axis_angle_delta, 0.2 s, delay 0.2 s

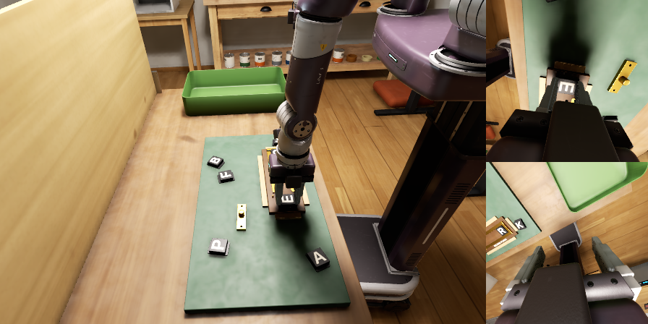R 347 -161 1101, 1 -1 -100, -21 -98 0, 94. L 396 301 909, 1 1 -100, 100 10 1, 35. Base. Camera 451 768 1431, 8 -75 -66, -100 -7 -4

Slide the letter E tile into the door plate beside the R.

right position: 0.0 0.0 0.0
left position: 0.2 -1.9 -0.9; rotation: 0.24 -0.86 -0.46 0.1; gripper: 2.4
base: 0.0 0.0 0.0
